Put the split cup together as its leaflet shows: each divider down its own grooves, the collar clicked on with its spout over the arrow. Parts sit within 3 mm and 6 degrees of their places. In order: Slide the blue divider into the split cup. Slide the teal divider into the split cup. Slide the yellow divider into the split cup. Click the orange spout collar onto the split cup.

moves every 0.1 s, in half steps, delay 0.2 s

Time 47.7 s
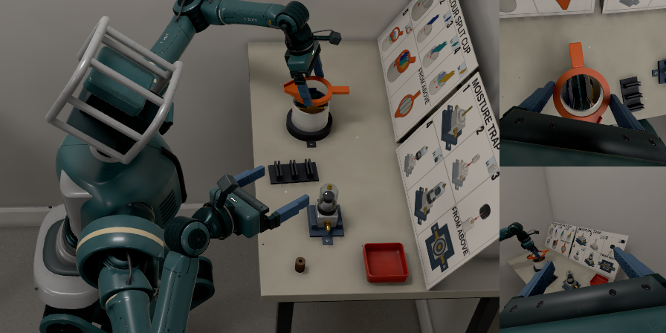C548 R520763475577512563564480426110e462806386 L544824604530595490468500405100e467797647

L498514500499500494500
L496528500497500490500
L496530500497500490500
L500524500497500494500
L502516500498500496500
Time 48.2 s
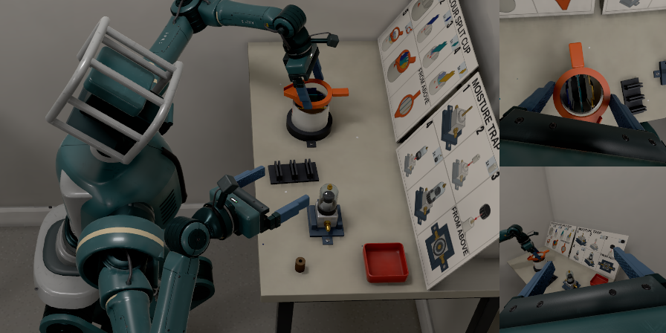C548 R520763475577512563564480426110e462806386 L544828603535593488468500405100e463799648

L502512500
L502510500500500502500
L502508498502500504500
L502508498503500506500
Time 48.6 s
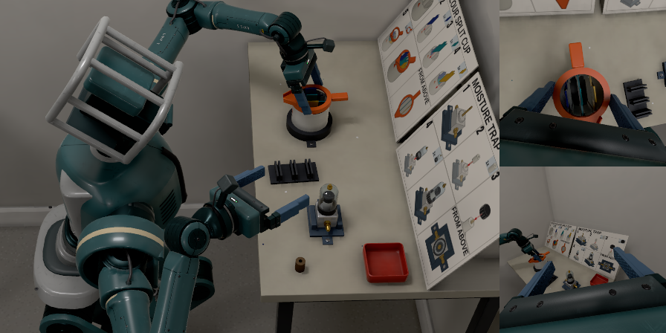C548 R520763475577512563564480426110e462806386 L544832603537592488468500405100e462800649

L502508500503500510500
L500508500503500508500
L500506500502500504500
hold
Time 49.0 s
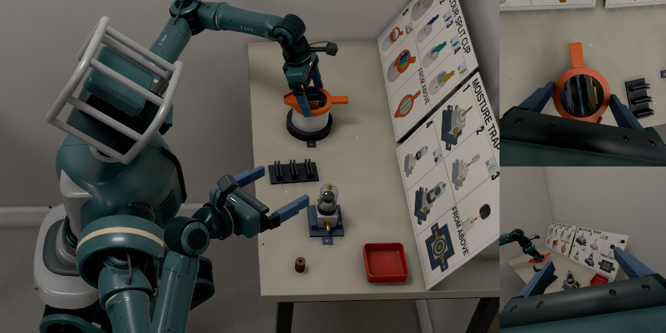C548 R520763475577512563564480426110e462806386 L545833603531594489468500405100e465800648

hold
L502514500
L502522500
L500528502500500502500
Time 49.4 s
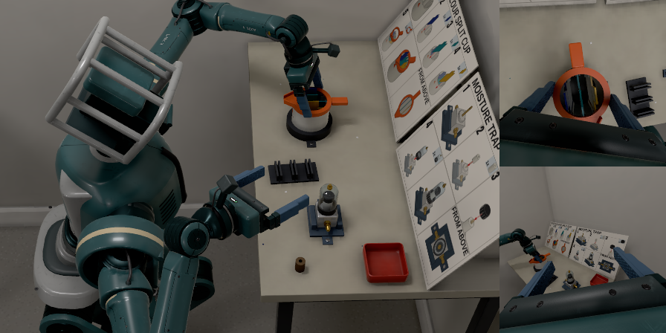C548 R520763475577512563564480426110e462806386 L544834603531595490468500405100e465800648

L500534502
L502534502
L502530502
L502518502
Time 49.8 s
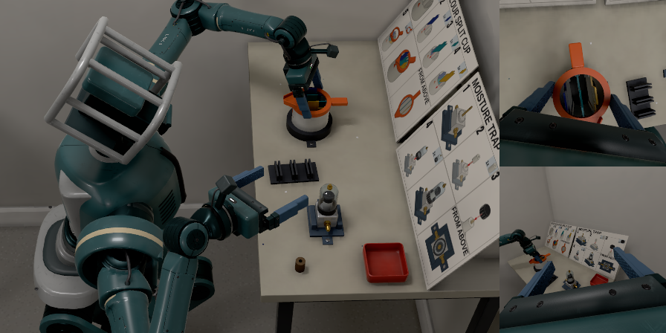C548 R519763474577512563564480426110e461806386 L544834603532594489468500405101e465800648

L500506502
L500496502
L502488502
L502486500
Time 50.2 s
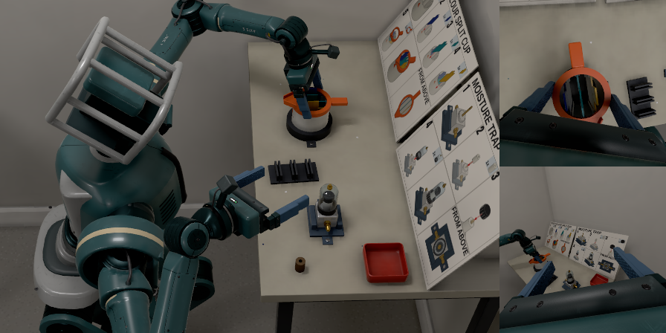C548 R520763475577512563564480426110e462806386 L544835603530595490468500405100e465800648

hold
hold
hold
L500502500
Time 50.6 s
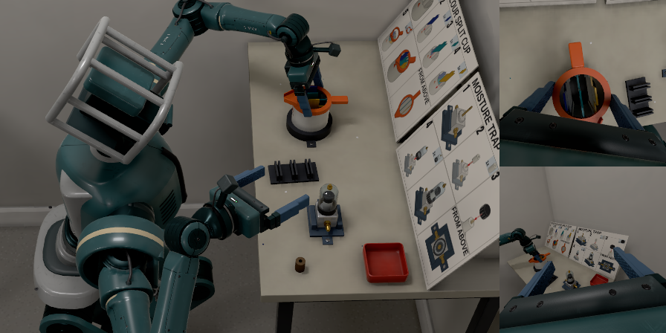C548 R520763475577512563564480426110e462806386 L545833603530595490468500405100e466800647

L500506500
hold
L500502502500500500510
hold
hold
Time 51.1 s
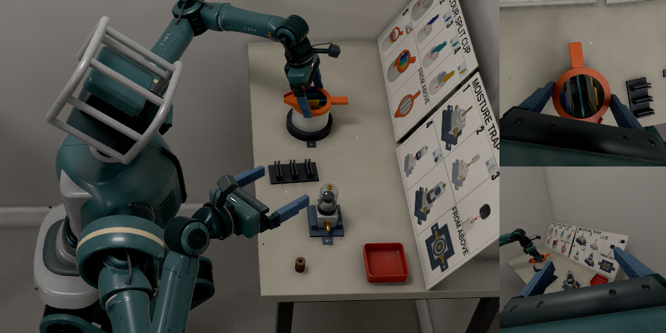C548 R520763475577512563564480426110e462806386 L545834603530595490468500405100e466800647

hold
L500498498
L500482500e500486498
L498462500
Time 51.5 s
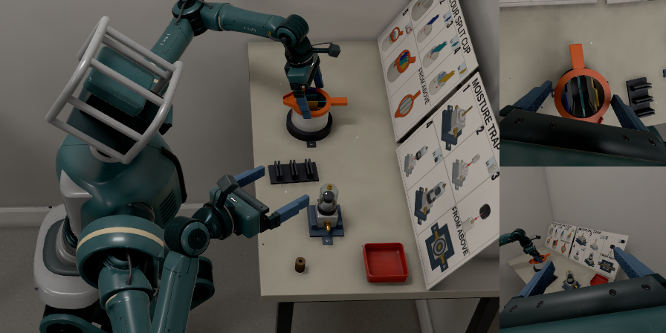C548 R520763475577512563564480426110e462806386 L545834603530595490468500405110e466800647

L494440497
L488428495
L475424493
L461428490
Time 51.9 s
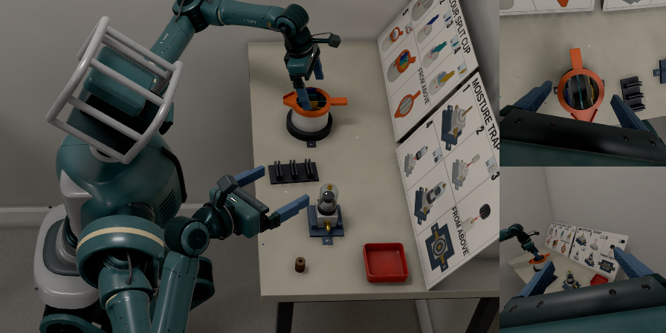C548 R520763475577512563564480426110e462806386 L543822603530595490468500405110e467796646

L459442490
L465460490
L479478494
L490488497
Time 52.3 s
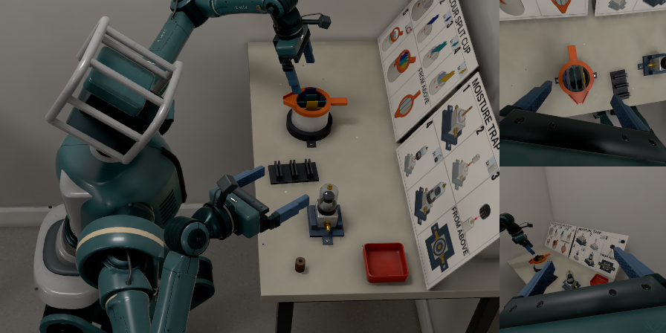C548 R520763475577512563564480426110e462806386 L535809601530595490468500405110e465792646

hold
hold
hold
hold
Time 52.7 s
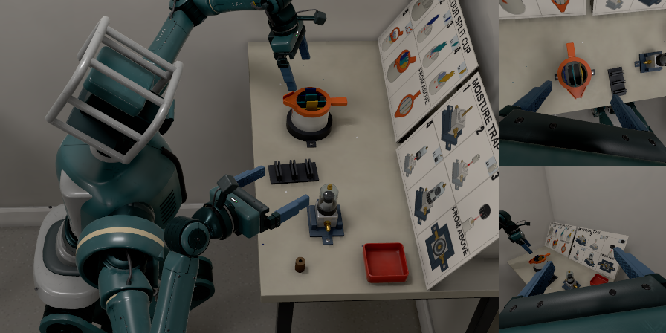C548 R520763475577512563564480426110e462806386 L534807600530595490468500405110e465792646

hold
hold
hold
hold
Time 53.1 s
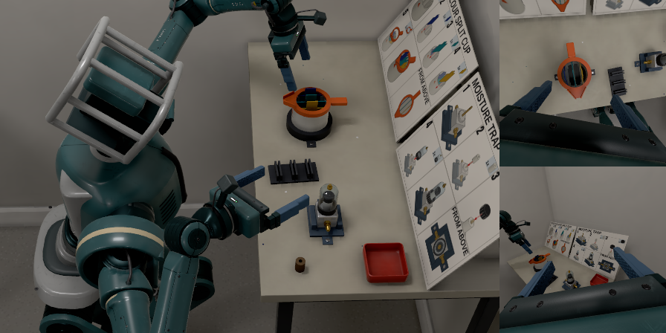C548 R520763475577512563564480426110e462806386 L534808600530595490468500405110e465792646

hold
hold
hold
hold
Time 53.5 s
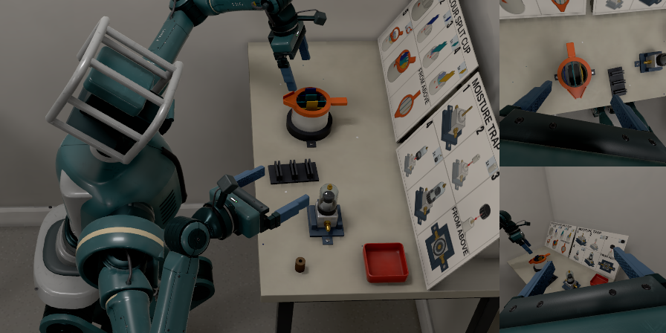C548 R520763475577512563564480426110e462806386 L534808600530595490468500405110e465792646

done
